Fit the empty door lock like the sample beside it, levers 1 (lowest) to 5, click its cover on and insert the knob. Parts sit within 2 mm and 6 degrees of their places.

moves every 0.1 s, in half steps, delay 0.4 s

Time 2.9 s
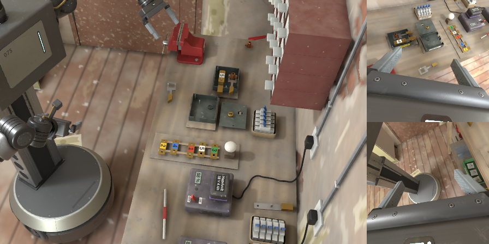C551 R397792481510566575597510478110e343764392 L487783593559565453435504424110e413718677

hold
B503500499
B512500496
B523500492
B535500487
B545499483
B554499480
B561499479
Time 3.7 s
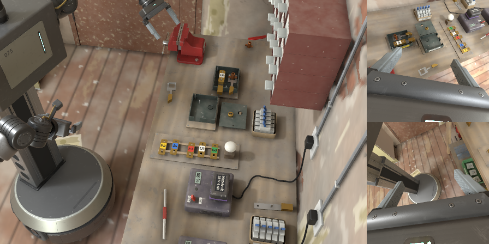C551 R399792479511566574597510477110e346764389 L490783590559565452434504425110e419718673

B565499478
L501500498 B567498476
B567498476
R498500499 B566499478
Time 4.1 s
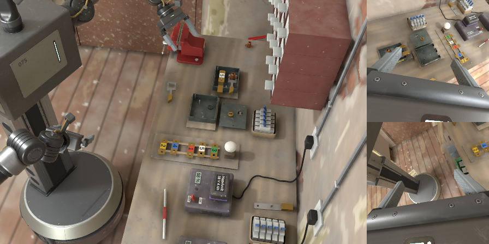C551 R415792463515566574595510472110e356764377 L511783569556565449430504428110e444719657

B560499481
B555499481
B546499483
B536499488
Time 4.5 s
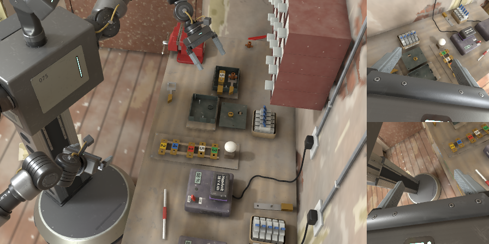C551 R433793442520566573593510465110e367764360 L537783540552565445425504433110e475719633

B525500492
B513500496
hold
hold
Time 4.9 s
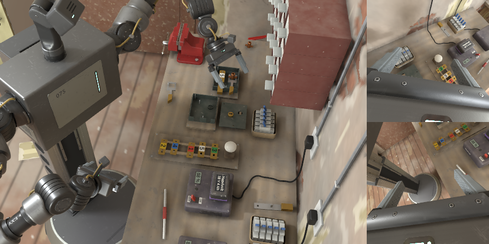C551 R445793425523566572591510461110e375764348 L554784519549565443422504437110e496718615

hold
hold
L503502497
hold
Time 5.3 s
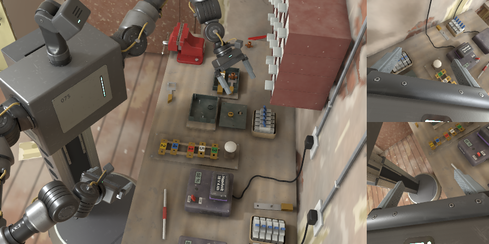C551 R446792424524566571591510460110e376764346 L556783517549565442422504438110e500718612

hold
hold
hold
hold
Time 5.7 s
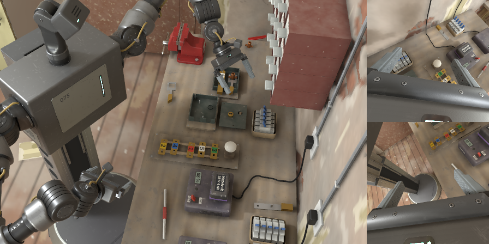C551 R446792423524566571591510460110e376764346 L556783516549565442422504438110e499719612

L501512490502496501460
L498526480503490503460
L498538472505486504460
L499544467505484504460
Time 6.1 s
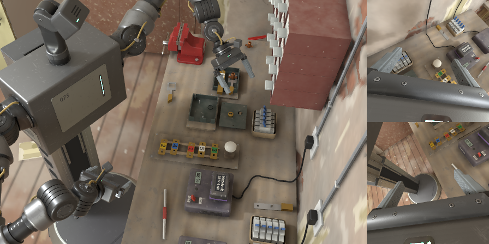C551 R446792424524566571591510460110e376764346 L555783516549565442422504438110e499718612

L500546463503484505460e583594461
L501542472502484504465e581638461
L503532484500484503500e558638466
L503520490500490503500e544602464
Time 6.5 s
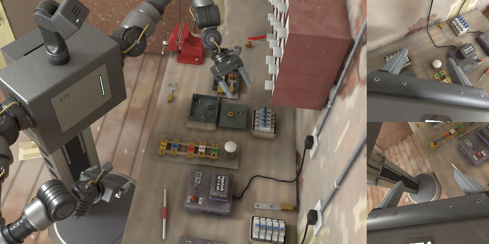C551 R446792424524566571591510460110e376764346 L555790511552568448427504432072e510725607

L502512486503494503500e541564458
L500510482e534544460
L501512483503496500500e528526461
L502518486502494501500e524522465
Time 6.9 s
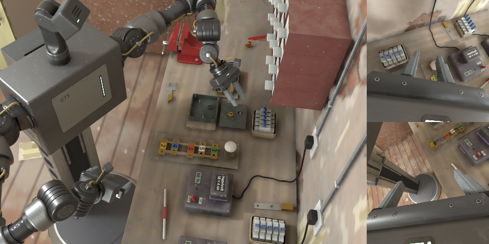C551 R446792424524566571591510460110e376764346 L556797507555570454434502425037e523749600

L503514487502494501500e524514465
L502516488502494501500e521508466
L500514487502494501500e522500468
L500514484502494501500e522494468
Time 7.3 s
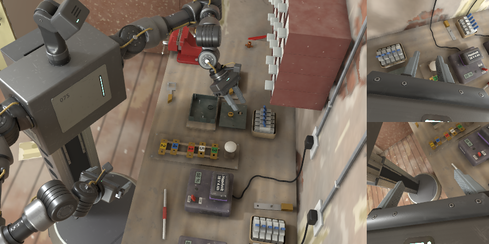C551 R446792423524566571591510460110e376764346 L556799503556571456436503423037e529755592

L501514483502494501500e523490470
L508524475502490504500e530480455
L513534464502486504500e540478429
L516540453503484505500e547478414
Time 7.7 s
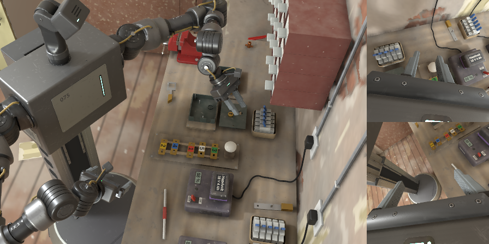C551 R446792424524566571591510460110e376764346 L556803501557572459439503420037e533756586

L520548443503484505500e545482401
L528556430503480508500e540482385
L536560421503478508500e537480374
L540556413503478508500e528474369
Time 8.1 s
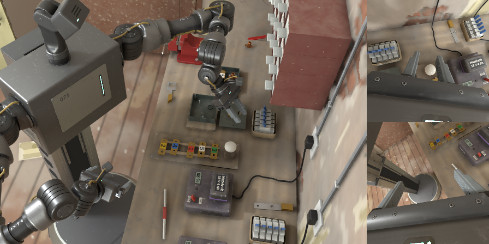C551 R446792424524566571591510460110e376764346 L558809494558573465446502416037e540752573

L541560414502478507500e518476371
L546554415502478507500e507484377
L549552415502480507500e501508388
L550548414500482506500e495528398
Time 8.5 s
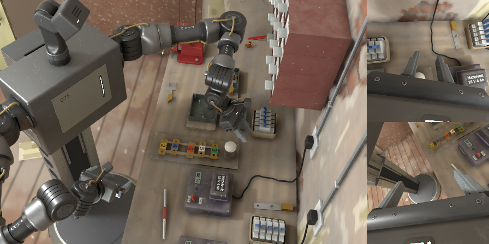C551 R446792424524566571591510460110e376764346 L565820478558577475459502409037e547748548

L550548414499484507500e489530402
L551548412499484507500e482542404
L552546411499484507500
L553546414499484507500
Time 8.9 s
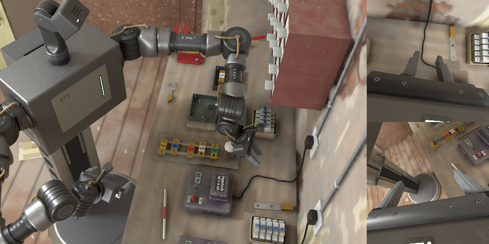C551 R446792423524566571591510460110e376764346 L575830460558580485473502404037e547748524

L549554421500484506500
L541558430499486504500
L527560450499492504500
L513554479
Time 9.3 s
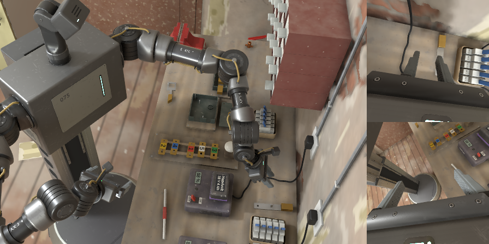C551 R446792424524566571591510460110e376764346 L587840442556583492485501401037e542756503

L501538498
hold
L499506502
hold
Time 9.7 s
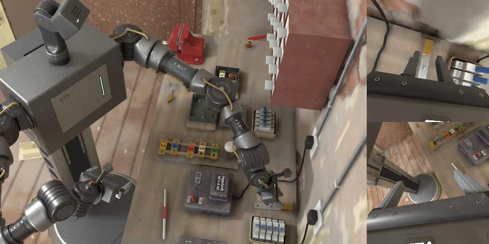C551 R446792423524566571591510460110e376764346 L593850431554584496492500400037e532766485

hold
hold
L500502503
hold
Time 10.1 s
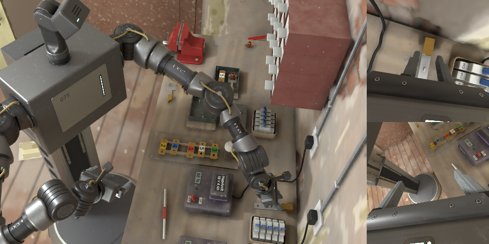C551 R446792424524566571591510460110e376764346 L593852432554584495491500400037e531768485

L500502503
hold
hold
hold
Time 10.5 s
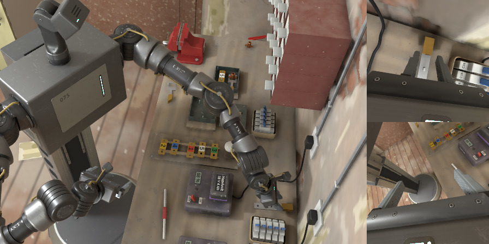C551 R446792424524566571591510460110e376764346 L593853432554584495491500400037e532768485

L500514500
L500528500
L499536502
L500532500
L500520500
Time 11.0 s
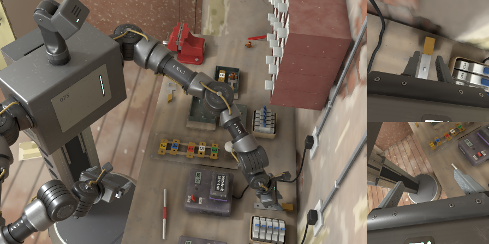C551 R446792424524566571591510460110e376764346 L593853432554584495491500400037e531769485

hold
hold
L500500500
L500500500500500500464
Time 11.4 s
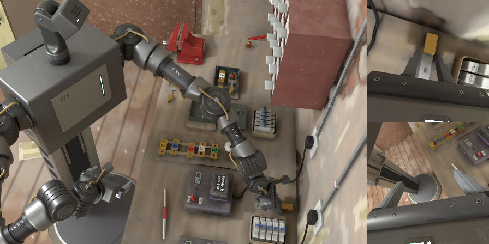C551 R446792423524566571591510460110e376764346 L593860432554584495491500400037e529773483

hold
hold
hold
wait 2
L500492500
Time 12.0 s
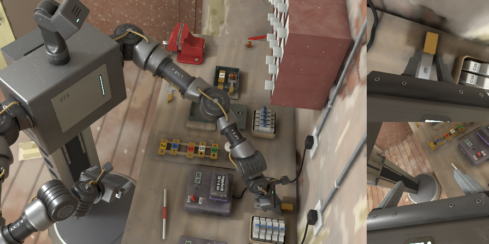C551 R446792423524566571591510460110e376764346 L593860432554584495491500400024e529773483

L500476500
L500450500
L499426502
L492410506500502500500
L483408517500508500500
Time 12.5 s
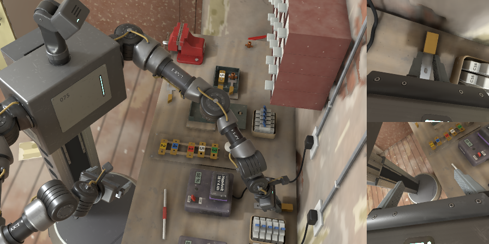C551 R446792423524566571591510460110e376764346 L593859432554584495491500400024e530772484

L466426534500518500500
L446452554500530500500e550450611
L432476568500536500500e544466621
L426492574500538500500e534478621
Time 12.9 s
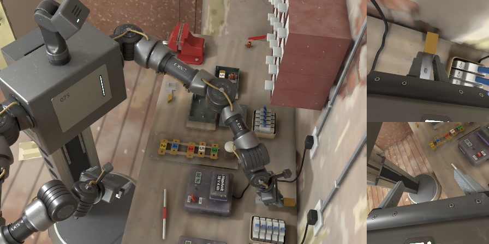C551 R446792423524566571591510460110e376764346 L592844432554584495490500401024e536760491

L424500574502540501500e525486616
L425498573502540501500
L425502575502540501500
L425502578499540502500
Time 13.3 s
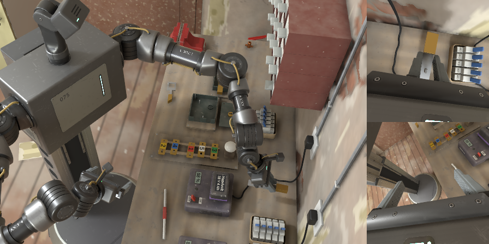C551 R446793424524566571591510460110e376764346 L581835443552584483470500405024e546753514

L424502583499538502500
L423500587500538500500
L423500587500538500500
L425500588500538500500e465506630
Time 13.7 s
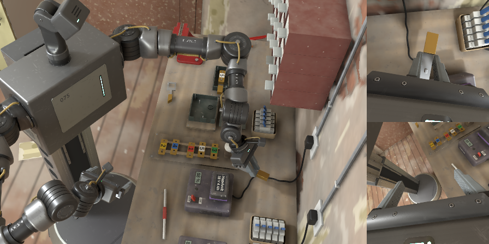C551 R446792423524566571591510460110e376764346 L566835458546584470444501417024e548752538

L428502591502540501500e454506631
L431502593502540501500e442504632
L434500596499538502500e427504638
L435498597499538502500
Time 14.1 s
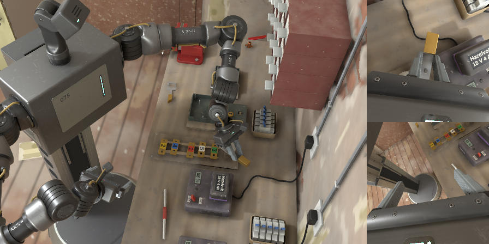C551 R446792423524566571591510460110e376764346 L551835476536584459425500434024e544753564

L440500598500538500500
L444500599500540500500
L448500601500540500500
L454500600500540500500e393488588
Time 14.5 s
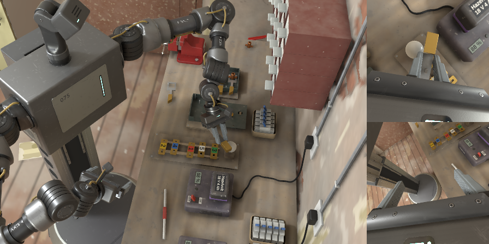C551 R446792423524566571591510460110e376764346 L538836495524584451410500457024e530754590

L458502601500538500500
L463504602500538500500
L468518593500534500500
L476540574500528500500
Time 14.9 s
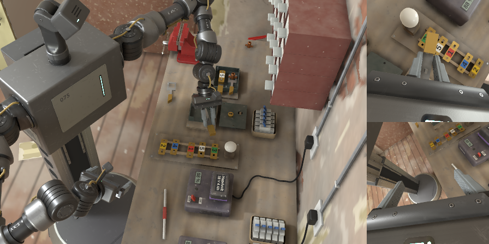C551 R446792424524566571591510460110e376764346 L527836515509584447401501484024e510751611

L485552548502518501500
L495550525502510501500
L499532507
L500514500
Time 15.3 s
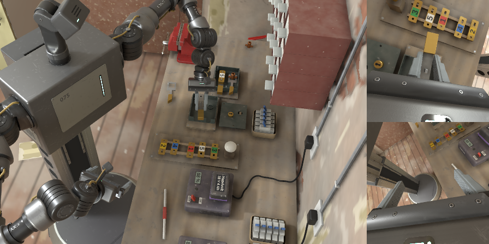C551 R446792424524566571591510460110e376764346 L520838535496584445400501509024e496749620

hold
hold
hold
hold
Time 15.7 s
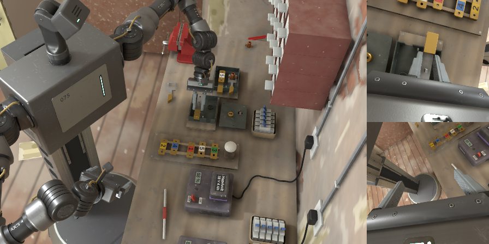C551 R446792423524566571591510460110e376764346 L519847540492584446401500515024e498749619

hold
hold
L500496497
hold
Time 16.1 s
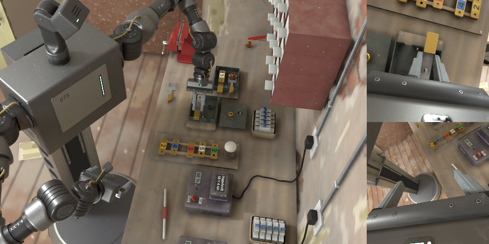C551 R446792424524566571591510460110e376764346 L519847540492584446401500515024e498749619

hold
hold
L500506500
L499514502e504510498
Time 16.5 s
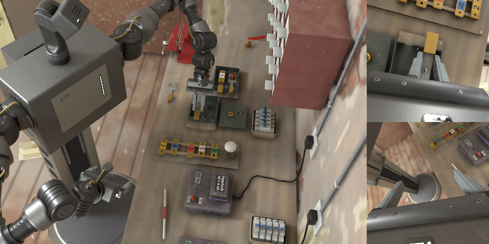C551 R446792424524566571591510460110e376764346 L519847539492584446401500515024e499749619

L499520502
L500522500
L500524500
L499526502
L499534502e530502483
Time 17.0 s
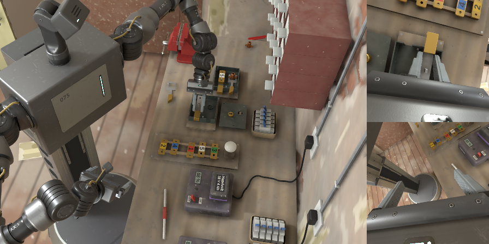C551 R446792424524566571591510460110e376764346 L519849539492584446401500515024e500751618

L499540502e537500479
L500534503
hold
L498498499
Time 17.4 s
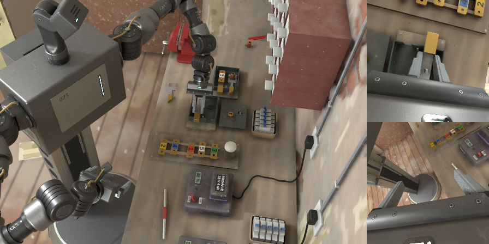C551 R445792423524566571591510460110e376764346 L519851539493583445401502516024e502751617

hold
hold
hold
hold
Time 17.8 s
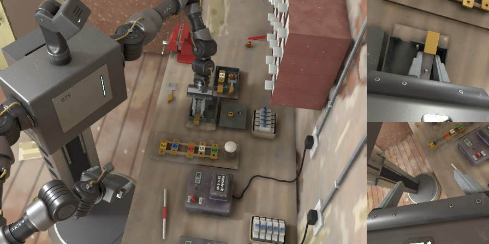C551 R446792424524566571591510460110e376764346 L519856539492584447401500515024e505751615

L499498502500500500510
L499498502500500500507
L500500500
hold
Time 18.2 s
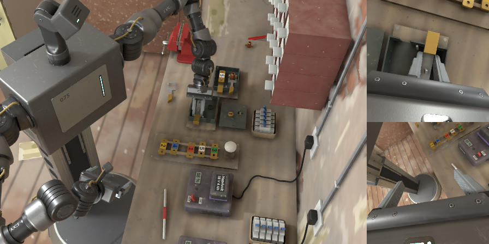C551 R446792423524566571591510460110e376764346 L519856539492584446401500515024e505751615

L500500500
L500490500
L498478499
L497456500
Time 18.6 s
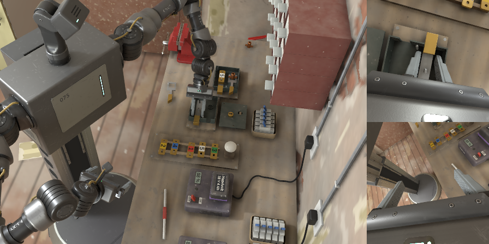C551 R446792423524566571591510460110e376764346 L519856539492584446401500515031e505751614

L499436502
L500424500
L500422500e456486521
L498422499e459486520
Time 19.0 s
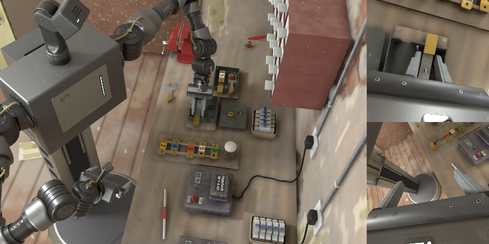C551 R446792424524566571591510460110e376764346 L519853539492584446401500515031e502749616

L501424498e466486515
L498438499e475486510
L500458500e485492505
R500500500 L501478498
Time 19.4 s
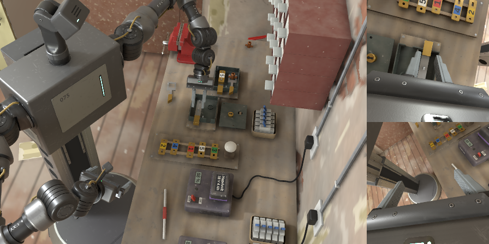C551 R446792424524566571591510460110e376764346 L518838539492584447401500515031e493746621

hold
hold
L500500500
hold
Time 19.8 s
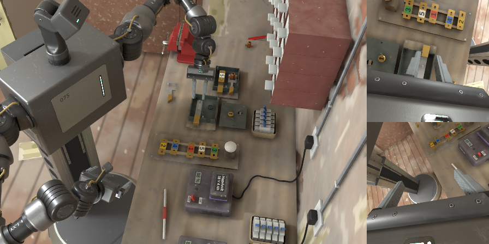C551 R446792423524566571591510460110e376764346 L518826539492584447401500515031e489744623

B500500497
B500500484
B500500466
L500500497 B500500450
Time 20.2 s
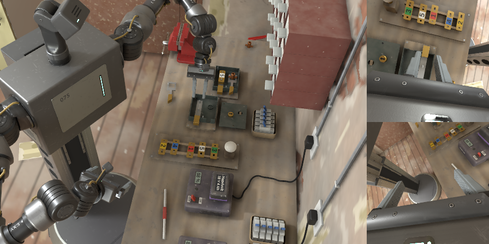C551 R446792424524566571591510460110e376764346 L519826539492584446401500515031e489744623

R497500495 B500500445
L498498496 B500500451
B500500465
R502500504 B499500484
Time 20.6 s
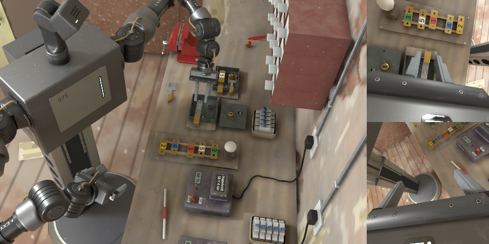C551 R440792420530566569587510452110e363764348 L522826529487584447403500524031e500744614

R503500505 L500502506 B494500498
B484500503
B471500502
B459500501
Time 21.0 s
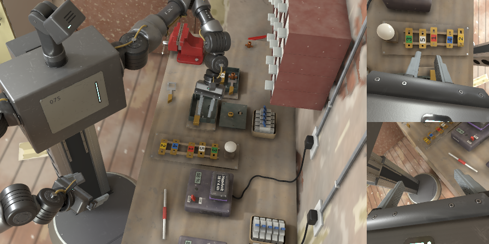C551 R430793415538566565582510443110e346764353 L524826514482584449406500534031e512744602

B450500501
B443500501
B437500501
B434500501
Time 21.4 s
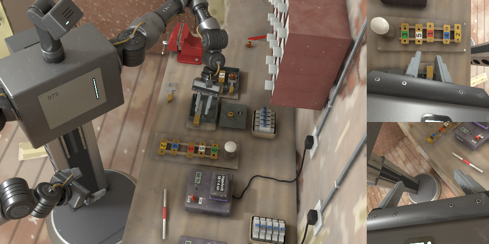C551 R425793424537566566582511444110e341764362 L518826524481584449406500534031e505744612

B433500501
B434500501
B439500501
B445500501
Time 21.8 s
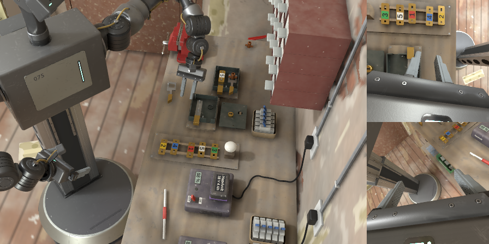C551 R409793445537566566582510444110e326764382 L502826545482584449406500534031e489744633

B454500500
B463500500
B475500500
B487500500
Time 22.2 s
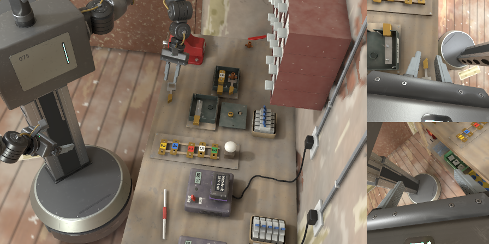C551 R393792467537566565582510444110e310764403 L485826567482584449406500533031e473744654

B496500506
B501500521
L503500500 B501500539
R503498503 B500500552
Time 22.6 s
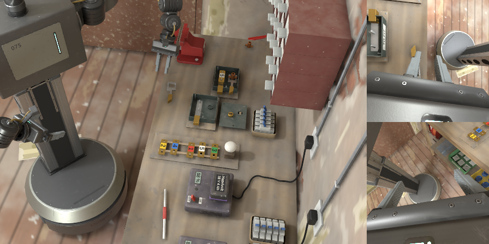C551 R386792476537566565582510444110e303764412 L478826577482584449406500533031e466744663

B500500554
B500500546
B500500530
hold
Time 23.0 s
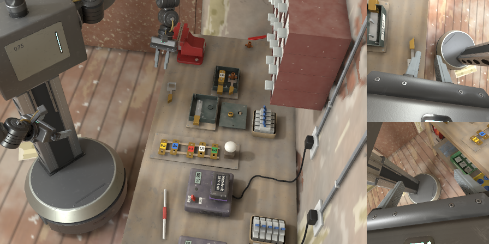C551 R395793479530566569587510452110e318764408 L477826588487584448403500524031e455744674

R497502495 L500500494
hold
L500500500
hold
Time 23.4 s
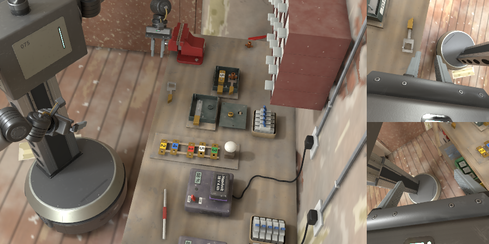C551 R402792484523566571592510461110e333764406 L473826601492584446401500514031e443744684

hold
hold
hold
L511508493500496500524
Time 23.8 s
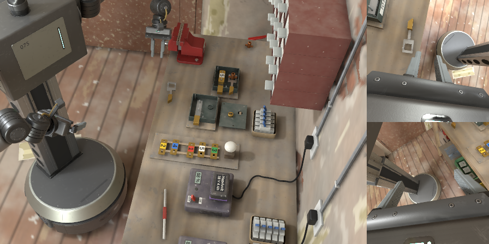C551 R402792484524566571591510461110e332764406 L473826600492584446401500515031e444744683

L526520488500488500500
L541534477500478500500
L550542469501468498500
L545540465501464498500
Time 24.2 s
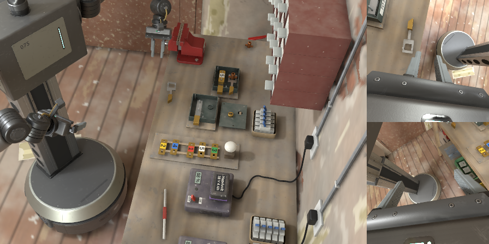C551 R402793484524566571591510461110e332764406 L474827599493584446401500514031e445744683

L533532468500462500500
L523526470502460501500
L517522470503460500500
L513520472501460498500
